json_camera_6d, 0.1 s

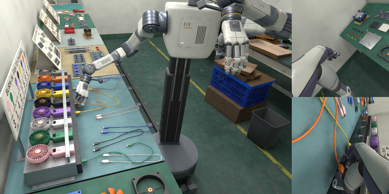R -416 44 1335, -59 77 25, 38 54 -75, 16, tips 17 26 107, 18 68 108, 6 44 70, -10 42 60, -22 40 55. L 262 -115 747, -5 84 54, -4 -54 84, 96, tips 15 12 123, 21 -106 124, 4 -106 125, -13 -107 122, -28 -104 102. Base. Camera 791, 5 -84 -54
{"right": {"position": [-0.416, 0.044, 1.335], "rotation": [0.711, 0.345, 0.613, 0.385, 0.539, -0.749], "gripper": 0.016, "thumb": [0.017, 0.026, 0.107], "index": [0.018, 0.068, 0.108], "middle": [0.006, 0.044, 0.070], "ring": [-0.010, 0.042, 0.060], "little": [-0.022, 0.040, 0.055]}, "left": {"position": [0.262, -0.115, 0.747], "rotation": [-0.998, -0.018, -0.063, -0.043, -0.541, 0.840], "gripper": 0.096, "thumb": [0.015, 0.012, 0.123], "index": [0.021, -0.106, 0.124], "middle": [0.004, -0.106, 0.125], "ring": [-0.013, -0.107, 0.122], "little": [-0.028, -0.104, 0.102]}, "base": [0.000, 0.000, 0.000]}

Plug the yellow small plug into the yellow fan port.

{"right": {"position": [-0.415, 0.041, 1.334], "rotation": [0.716, 0.352, 0.602, 0.368, 0.542, -0.755], "gripper": 0.014, "thumb": [0.017, 0.026, 0.106], "index": [0.017, 0.067, 0.107], "middle": [0.006, 0.044, 0.073], "ring": [-0.010, 0.040, 0.066], "little": [-0.021, 0.039, 0.059]}, "left": {"position": [0.262, -0.114, 0.747], "rotation": [-0.998, -0.017, -0.062, -0.043, -0.541, 0.840], "gripper": 0.096, "thumb": [0.015, 0.012, 0.123], "index": [0.021, -0.106, 0.124], "middle": [0.004, -0.106, 0.125], "ring": [-0.013, -0.107, 0.122], "little": [-0.028, -0.104, 0.102]}, "base": [0.000, 0.000, 0.000]}
